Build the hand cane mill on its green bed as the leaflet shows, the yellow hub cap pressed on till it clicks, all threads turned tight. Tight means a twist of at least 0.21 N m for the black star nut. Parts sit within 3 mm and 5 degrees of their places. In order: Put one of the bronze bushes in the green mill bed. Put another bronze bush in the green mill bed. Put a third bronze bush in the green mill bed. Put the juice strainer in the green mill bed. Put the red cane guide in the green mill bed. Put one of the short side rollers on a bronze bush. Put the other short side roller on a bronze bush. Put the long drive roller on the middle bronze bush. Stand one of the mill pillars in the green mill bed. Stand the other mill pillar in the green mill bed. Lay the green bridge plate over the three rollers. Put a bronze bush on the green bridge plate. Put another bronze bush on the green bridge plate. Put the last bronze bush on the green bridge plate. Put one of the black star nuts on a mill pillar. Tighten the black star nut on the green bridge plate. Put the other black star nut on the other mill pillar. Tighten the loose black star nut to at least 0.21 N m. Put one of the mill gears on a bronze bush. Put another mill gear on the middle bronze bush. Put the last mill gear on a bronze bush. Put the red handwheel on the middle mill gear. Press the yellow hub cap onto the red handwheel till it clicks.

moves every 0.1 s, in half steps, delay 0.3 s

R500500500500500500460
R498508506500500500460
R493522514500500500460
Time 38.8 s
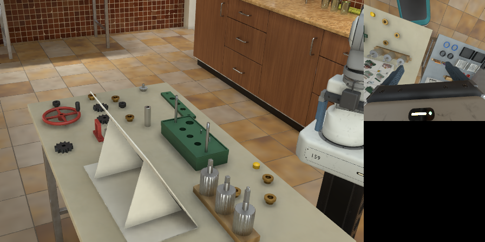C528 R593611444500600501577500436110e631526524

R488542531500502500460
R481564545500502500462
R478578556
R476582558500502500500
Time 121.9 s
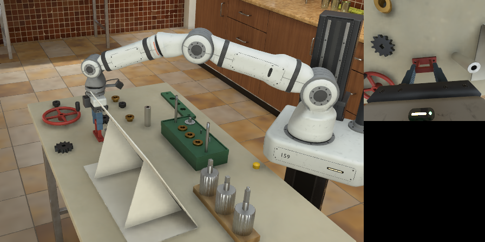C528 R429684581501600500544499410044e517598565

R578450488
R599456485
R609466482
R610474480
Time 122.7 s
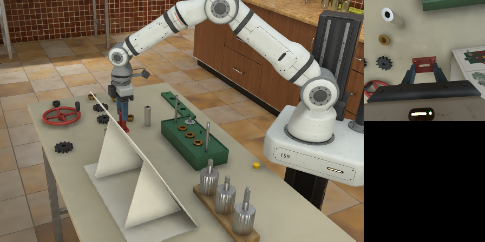C528 R456670576500600500544500410044e534563562

R609474482
R611480483
R612486481
R612492481
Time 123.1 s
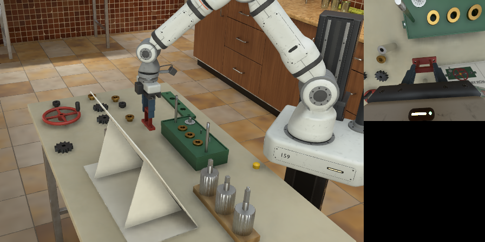C528 R479665572500600500544500410044e550546559

R612496481
R609498482
R603500483
R580504487
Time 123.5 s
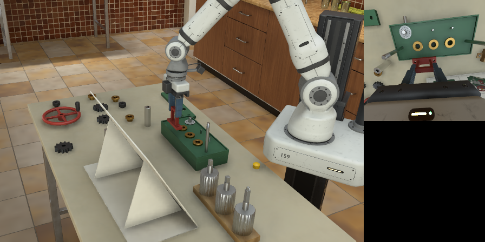C528 R503662568501600500544500410044e566535556

R554508491
R527506496500498498500
hold
hold
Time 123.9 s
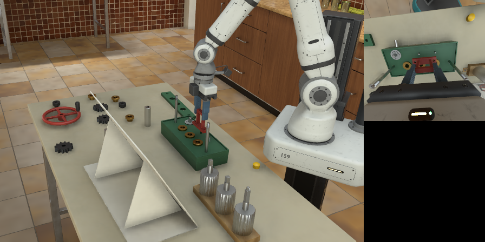C528 R524662565500600500544500410044e580529554

hold
R500510502
R500518502
R500520500
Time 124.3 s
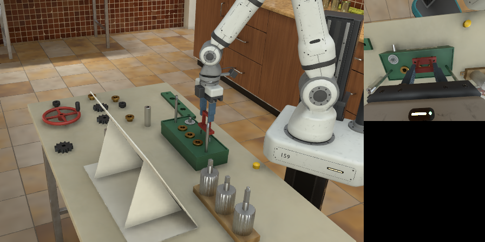C528 R528663564501600500545499411044e581529553

R500514500
R500510500
R500508500
R500506500
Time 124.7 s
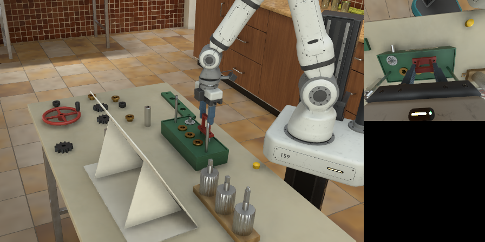C528 R528666564501600500545499411044e578530554

hold
hold
hold
R500506500
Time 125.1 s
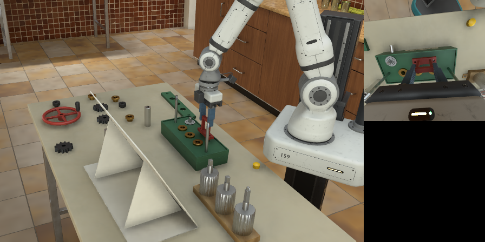C528 R528668564501600500545500411044e576531554

R500512500
R500516500
R500514500
hold
hold
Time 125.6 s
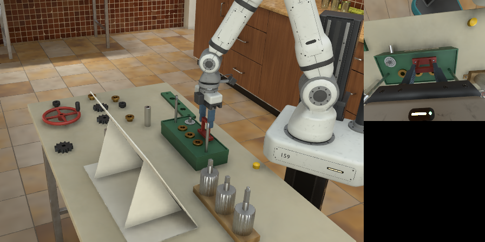C528 R528669564501600500545500411044e575531555

R500502500500500500510
R500502500500500500508
hold
hold
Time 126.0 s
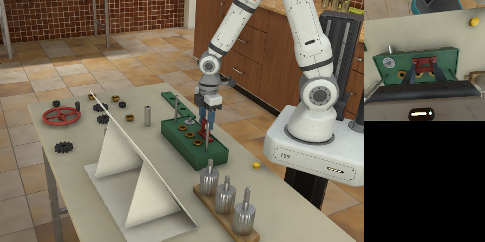C528 R528671564501600500545500411044e573532555

hold
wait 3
R500482500
R500462498
R501434490
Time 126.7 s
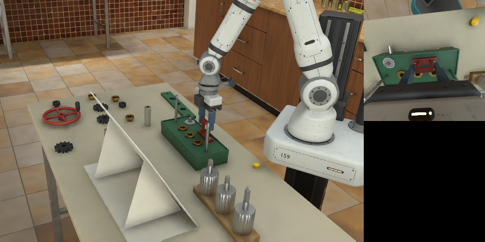C528 R528671564501600500545499411052e573532555

R501416478
R500414458
R498424439
R498450423
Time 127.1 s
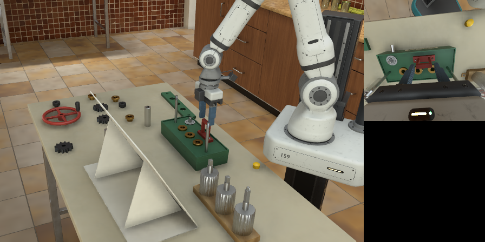C528 R528663564501600500545500411052e581529553

R500476411
R499494401
R498500395
R498504393
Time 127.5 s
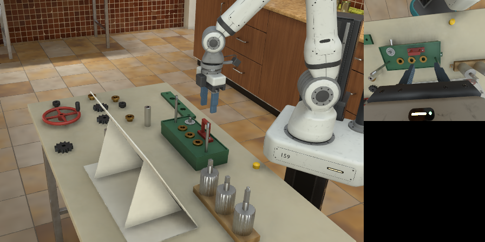C528 R527648552501600501545500411052e595525548

R498510393
R498518393498502500500
R498524393
R498528397
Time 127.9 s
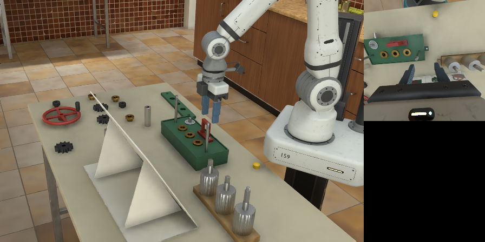C528 R527647530501600501545501411052e594525544

R499528403
R500522425
R501514450
R499508474
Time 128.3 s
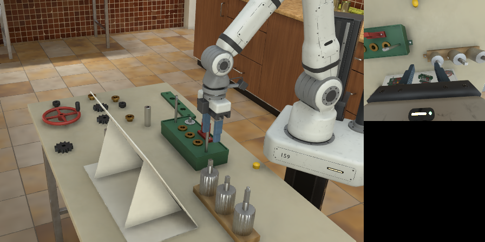C528 R527652506501600501544501410052e585528533

hold
hold
hold
R500512500500500500476
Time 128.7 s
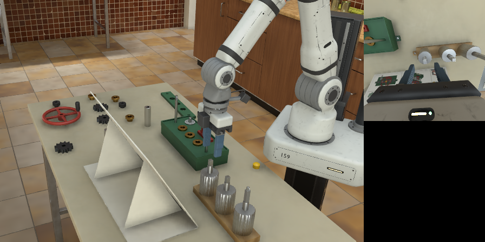C528 R527654497501600501544501410052e583530530

R500528500
R500540500
R500544500
R500536500500498502500
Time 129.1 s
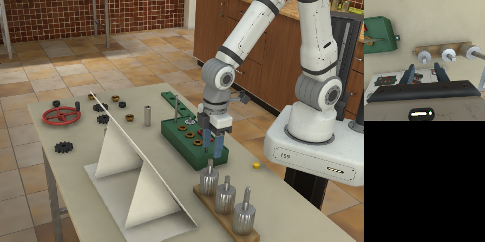C528 R527655497501600501544500410052e582530530

R500526500
hold
R500504502
hold
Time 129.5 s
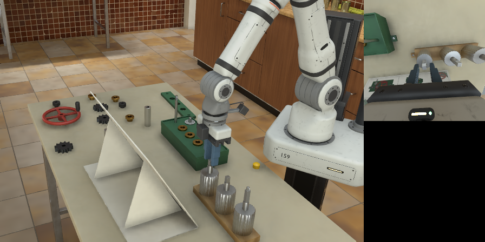C528 R527664497501600501544500410028e577533526

hold
R500500500500500500472
hold
hold
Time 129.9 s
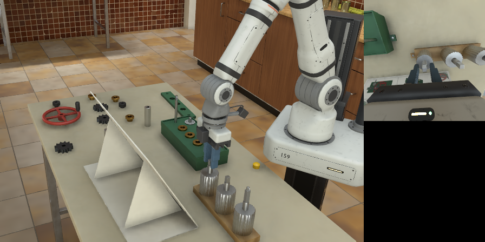C528 R527666497500600501545501411028e576533526

hold
hold
hold
hold
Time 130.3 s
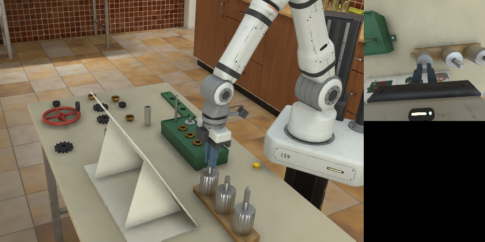C528 R527666497500600501545501411011e576533526

hold
R500480500
R499456504
R498422516
R497392536
R492390557
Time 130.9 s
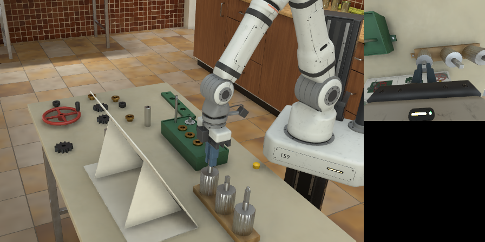C528 R527664497501600501545501411011e576533526

R490400571
R489412581
R489412583
R491412586
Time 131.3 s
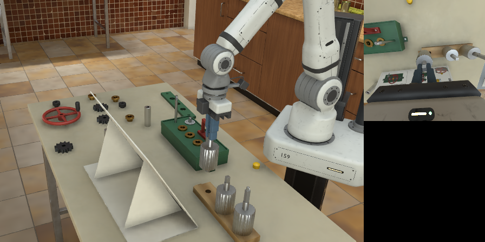C528 R526643508501600501545500411011e592526538

R491414584
R491422586
R488436587
R487468595
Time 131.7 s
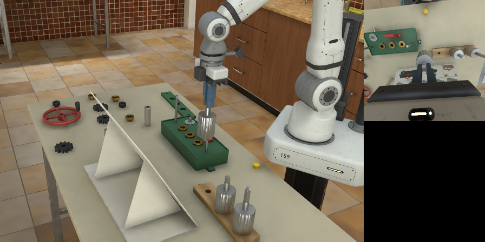C528 R524628523501600501545500411011e601524544

R487504599500498502500
R491544586
R494570562
R498590532
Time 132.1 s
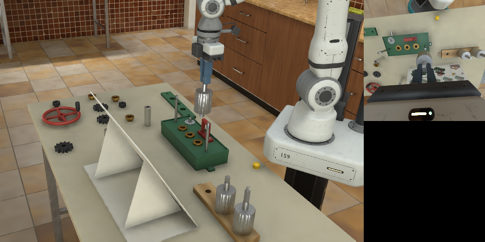C528 R522620542501600500545500411011e607524547

R498592512
R500574500
R500548498
R500518500
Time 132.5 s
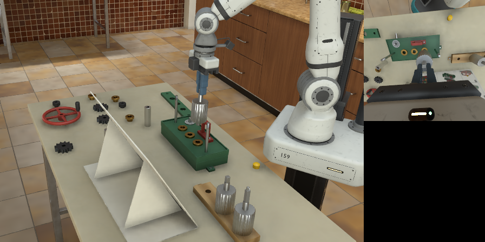C528 R521638553500600500546500411011e598525548

R502500500
hold
hold
hold
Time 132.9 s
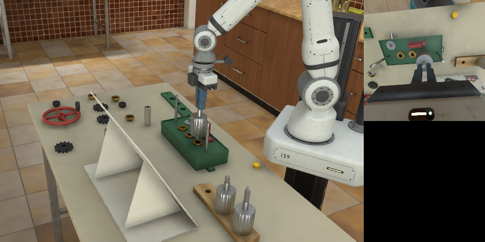C528 R520648553501600500546500411011e589526549

R500500500
R500510500
R500512500
R500506500
R502502500
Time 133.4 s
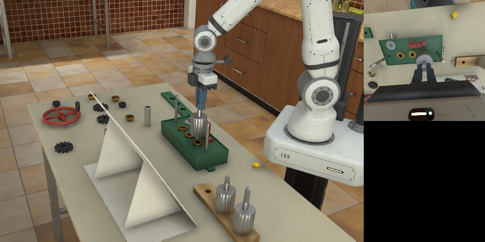C528 R521648553500600500546500411011e589526549

R502502500
hold
hold
R502494498500500498500
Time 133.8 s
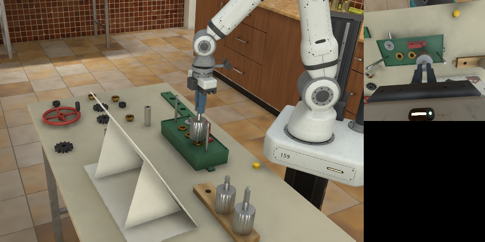C528 R520651553500600500546500411011e587527549

R502490500
R500488500500500498500
R498488500500500498500
hold
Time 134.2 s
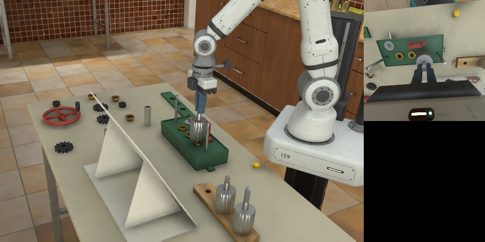C528 R521651553500600500546500411011e587527549

hold
hold
hold
hold
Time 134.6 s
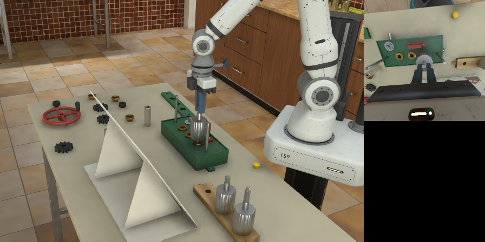C528 R520651553502600500546499411011e586527549

R502494500
R502496500
R500498500
R500498502
R500496500
hold
